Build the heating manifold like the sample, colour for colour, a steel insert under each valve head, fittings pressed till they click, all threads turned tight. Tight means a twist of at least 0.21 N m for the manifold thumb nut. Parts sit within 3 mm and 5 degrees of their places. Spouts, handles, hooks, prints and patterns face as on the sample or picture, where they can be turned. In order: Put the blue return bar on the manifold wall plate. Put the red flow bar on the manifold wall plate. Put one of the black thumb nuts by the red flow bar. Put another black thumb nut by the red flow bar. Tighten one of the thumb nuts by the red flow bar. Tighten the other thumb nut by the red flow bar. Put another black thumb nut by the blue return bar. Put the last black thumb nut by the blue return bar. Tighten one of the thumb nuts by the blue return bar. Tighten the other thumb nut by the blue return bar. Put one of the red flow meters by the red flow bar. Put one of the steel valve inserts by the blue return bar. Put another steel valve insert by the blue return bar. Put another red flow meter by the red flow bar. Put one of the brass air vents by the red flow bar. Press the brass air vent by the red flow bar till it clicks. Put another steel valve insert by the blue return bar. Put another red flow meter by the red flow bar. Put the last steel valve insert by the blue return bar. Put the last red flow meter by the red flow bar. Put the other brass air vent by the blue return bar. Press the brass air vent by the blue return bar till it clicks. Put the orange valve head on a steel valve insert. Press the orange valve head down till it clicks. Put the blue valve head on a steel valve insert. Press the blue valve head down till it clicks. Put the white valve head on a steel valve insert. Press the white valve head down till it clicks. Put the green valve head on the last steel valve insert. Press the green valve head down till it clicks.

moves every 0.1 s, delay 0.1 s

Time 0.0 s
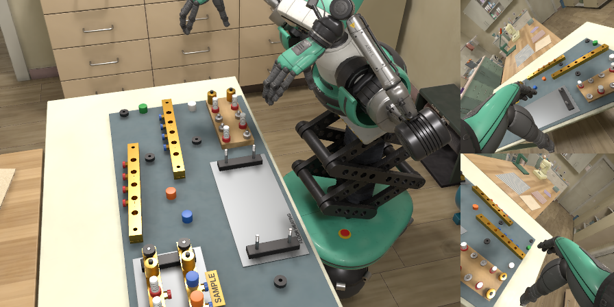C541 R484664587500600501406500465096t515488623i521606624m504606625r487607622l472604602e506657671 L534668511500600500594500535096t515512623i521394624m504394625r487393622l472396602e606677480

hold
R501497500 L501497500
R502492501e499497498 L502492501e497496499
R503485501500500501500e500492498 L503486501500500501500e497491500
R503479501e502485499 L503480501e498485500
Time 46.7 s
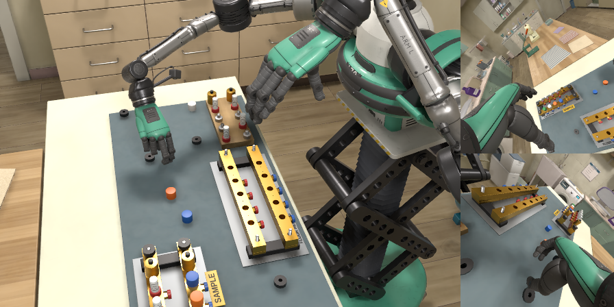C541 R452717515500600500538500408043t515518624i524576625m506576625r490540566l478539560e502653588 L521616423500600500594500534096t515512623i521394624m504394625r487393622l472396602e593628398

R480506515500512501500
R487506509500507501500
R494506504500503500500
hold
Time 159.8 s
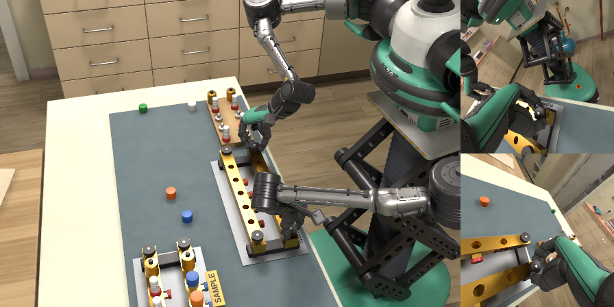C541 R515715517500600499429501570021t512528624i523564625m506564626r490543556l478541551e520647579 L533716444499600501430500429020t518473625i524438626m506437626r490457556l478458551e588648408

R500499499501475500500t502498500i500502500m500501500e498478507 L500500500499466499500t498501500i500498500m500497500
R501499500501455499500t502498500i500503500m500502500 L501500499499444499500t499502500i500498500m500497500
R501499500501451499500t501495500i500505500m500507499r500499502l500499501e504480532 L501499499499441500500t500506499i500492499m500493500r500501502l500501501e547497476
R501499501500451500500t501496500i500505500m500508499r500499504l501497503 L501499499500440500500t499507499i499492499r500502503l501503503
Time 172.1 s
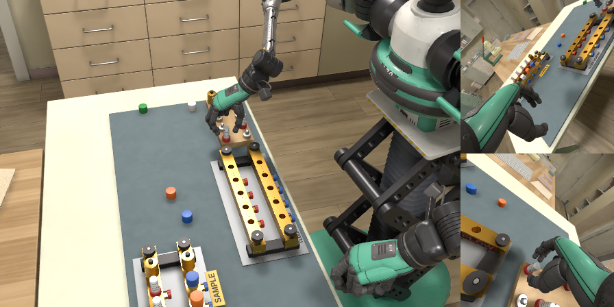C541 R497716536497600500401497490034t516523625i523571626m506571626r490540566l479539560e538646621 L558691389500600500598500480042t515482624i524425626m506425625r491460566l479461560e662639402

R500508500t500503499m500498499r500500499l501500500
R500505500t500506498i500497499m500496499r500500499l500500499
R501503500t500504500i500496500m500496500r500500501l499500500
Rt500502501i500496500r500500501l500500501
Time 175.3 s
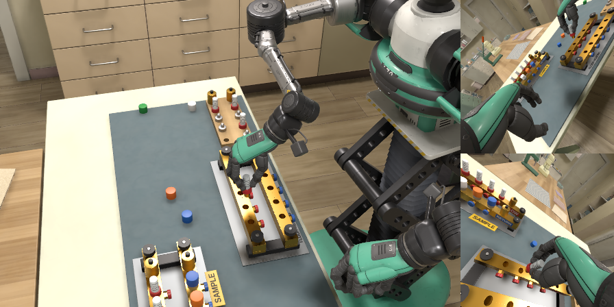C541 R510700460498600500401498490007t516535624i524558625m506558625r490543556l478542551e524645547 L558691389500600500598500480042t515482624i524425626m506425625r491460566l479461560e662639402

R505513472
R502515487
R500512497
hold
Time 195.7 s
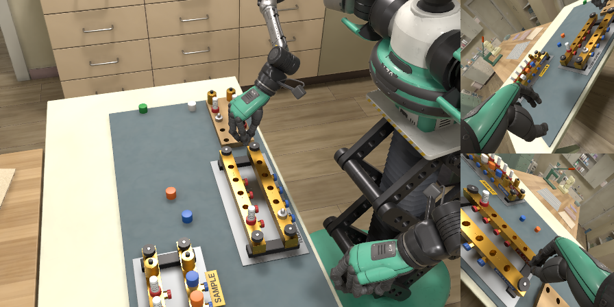C541 R511705507496600498412496453000t515541624i524550626m507550625r490540566l479539559e526641604 L558691389500600500598500480042t515482624i524425626m506425625r491460566l479461560e662639402

R522496447t500504499i499498499m500498499r500500497
R522496447t500503499r500500497l500500497e484502441
R521497447r500500497
R521499448r500501498l500501498
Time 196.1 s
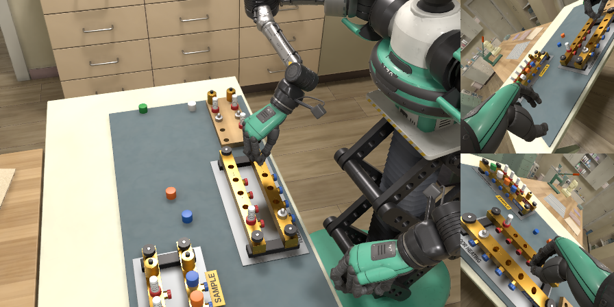C541 R520703486497600498412496453000t515541624i523550625m507550625r490540562l479539556e519643580 L558691389500600500598500480042t515482624i524425626m506425625r491460566l479461560e662639402

R519503454
R516507463e503507458
R510510475e503505472
R505513488
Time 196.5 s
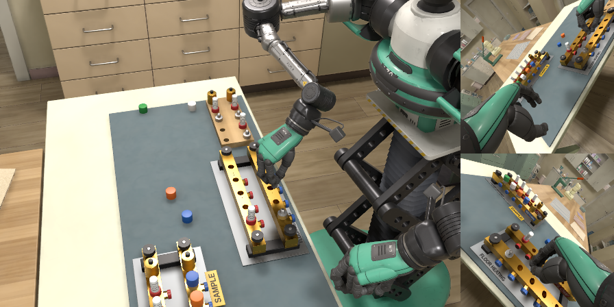C541 R526705471497600499412496453000t515541624i523550625m507550625r491541561l479540555e520646565 L558691389500600500598500480042t515482624i524425626m506425625r491460566l479461560e662639402

R501512497
R500506501
hold
hold
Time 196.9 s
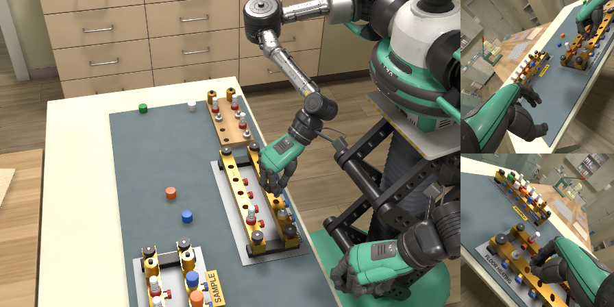C541 R527709469497600498412496453000t515541624i523550625m507550625r491541561l479540555e520648561 L558691389500600500598500480042t515482624i524425626m506425625r491460566l479461560e662639402

hold
R497497505i500498499
R494495512t500498500i501504500m500504500r499500501l500500501
R490494525t500487501i501515502m500515501r499500502l500499503
R486495538t500480500i501520500m500519500r500499505l500499504e498493540
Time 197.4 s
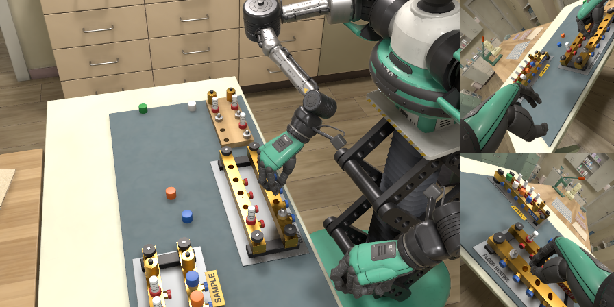C541 R525708472497600498412496453000t515541624i524552625m507552625r490541561l479540555e520647567 L558691389500600500598500480042t515482624i524425626m506425625r491460566l479461560e662639402

R482497547t500481500i500518500m499519500l500498503e500491551
R480500551i499511499r500500502l500500502e504491557
R479502553m500505500r500500501e510495558
R479501553t500499500e515495559
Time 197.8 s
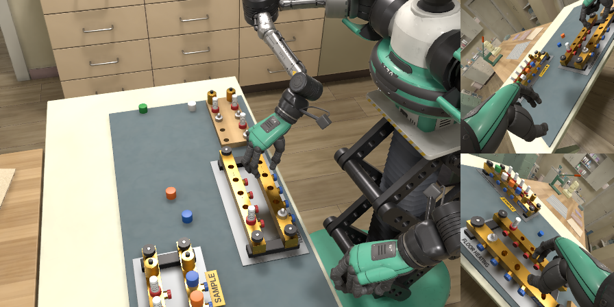C541 R518707491497600498412496453037t515521624i524572626m506573625r490540565l478539559e521644589 L558691389500600500598500480042t515482624i524425626m506425625r491460566l479461560e662639402

R479502553e520494558
R479503554e525495556
R479502553e529494552
R480502553
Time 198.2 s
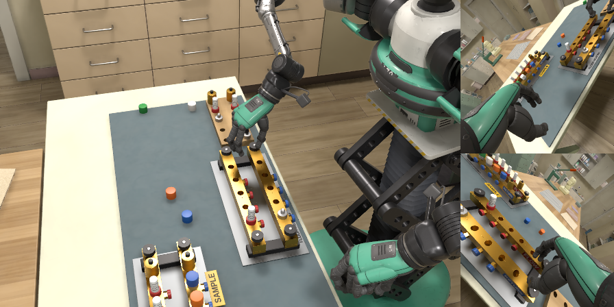C541 R510708512497600498412496453038t515520624i524573626m507573625r490540566l478539559e531642612 L558691389500600501598500480042t515482624i524425626m506425625r491460566l479461560e662639402

R479502553
R479503553
R480504553
R480505553
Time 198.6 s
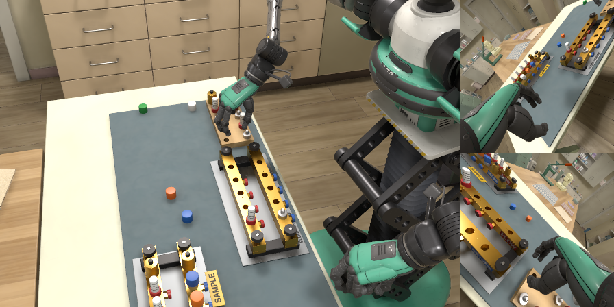C541 R501709533496600497412496453038t515520624i524573626m507573625r490540566l478539559e547641629 L558691389500600500598500480042t515482624i524425626m506425625r491460566l479461560e662639402

R480507552
R481508549501500500500
R485511540
R489514529
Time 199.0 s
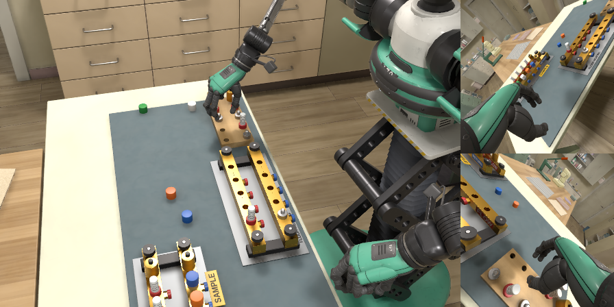C541 R493712554496600498412496452038t515520624i524573626m507573625r490540566l478539559e560640637 L558691389500600500598500480042t515482624i524425626m506425625r491460566l479461560e662639402

R494516515
R497515506
R500510500
hold
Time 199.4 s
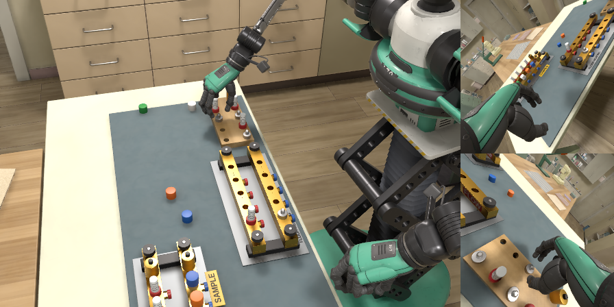C541 R491717559496600498412496452038t515520624i524573626m507573625r490540566l478539559e560641638 L558691389500600500598500480042t515482624i524425626m506425625r491460566l479461560e662639402

hold
hold
R500506500t500501500i500499500
R500511499t500506499i500497499m500498499r500500499
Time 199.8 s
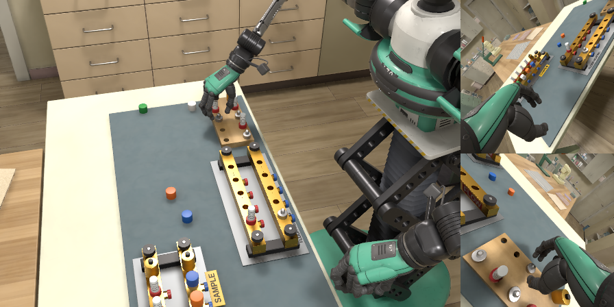C541 R491718559496600498412496453038t515520624i524573626m507573625r490540566l478539559e560641638 L558691389500600500598500480042t515482624i524425626m506425625r491460566l479461560e662639402

R500510499t500503500i500497500m500498500r500501500
R500505499t500504500i500495500m500496500
Rt500503501m500496501r500500501
Ri500495500m500496500
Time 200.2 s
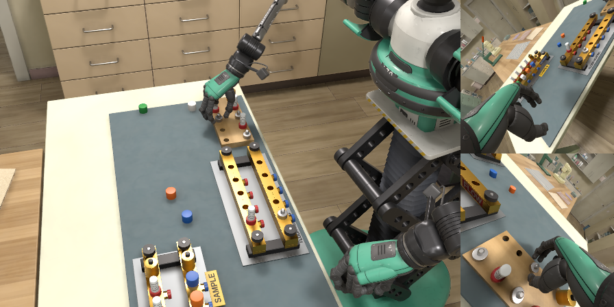C541 R491722559496600498412496453031t515524624i524569625m507570625r490541566l478539559e559641637 L558691389500600500598500480042t515482624i524425626m506425625r491460566l479461560e662639402

Rt500504500i500495500m500495500
Rt500506500i500495500m500495500
Rt500507499i500495500m500495500
Ri500495500m500495500
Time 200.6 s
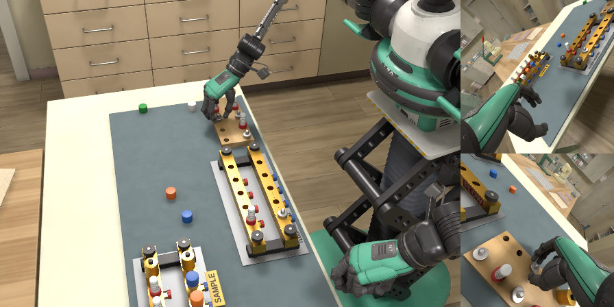C541 R491722559496600498412496453020t515529625i524563625m507564625r490540566l478539559e559641637 L558691389500600500598500480042t515482624i524425626m506425625r491460566l479461560e662639402

Rt500506500i500495500m500495500
Rt500501500i500494500m499500500
Rt501506499i500498499m500498499r500500499
R499497501t501511496i499496498m500495497r500500497l501500498
